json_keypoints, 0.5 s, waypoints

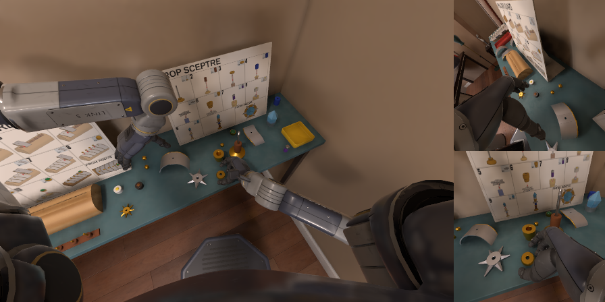R 384 -23 821, 14 64 -76, 97 -22 0, 34, tips 15 13 124, 15 80 125, 7 44 74, -10 40 66, -22 39 59. L 410 190 973, 11 -7 -99, 17 -98 9, 96, tips 15 12 123, 21 -106 124, 4 -106 125, -13 -107 122, -28 -104 102. Base. Camera 101 -8 1421, 53 -7 -85, -12 -99 0
{"right": {"points": [366.9, -100.1, 911.2, 357.8, -17.4, 820.6, 410.7, -29.5, 820.5], "thumb": [15.1, 12.8, 124.5], "index": [15.1, 80.5, 125.4], "middle": [6.6, 43.6, 74.2], "ring": [-9.8, 39.6, 66.0], "little": [-21.7, 39.1, 59.2]}, "left": {"points": [396.8, 199.0, 1092.4, 419.6, 133.2, 978.7, 399.5, 247.0, 968.1], "thumb": [15.0, 12.0, 123.1], "index": [21.1, -105.7, 124.2], "middle": [4.0, -106.2, 125.3], "ring": [-12.5, -106.9, 121.6], "little": [-28.1, -104.4, 102.2]}, "base": [0.0, 0.0, 0.000]}

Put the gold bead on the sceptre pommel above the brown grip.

{"right": {"points": [366.7, -100.5, 901.4, 357.7, -17.9, 810.7, 410.4, -30.0, 810.6], "thumb": [15.4, 12.3, 124.4], "index": [15.1, 80.6, 125.4], "middle": [6.6, 43.7, 73.7], "ring": [-9.8, 39.7, 66.2], "little": [-21.6, 39.1, 59.2]}, "left": {"points": [397.1, 199.1, 1092.3, 419.8, 133.2, 978.7, 399.7, 247.0, 968.0]}, "base": [0.1, 0.0, 0.000]}
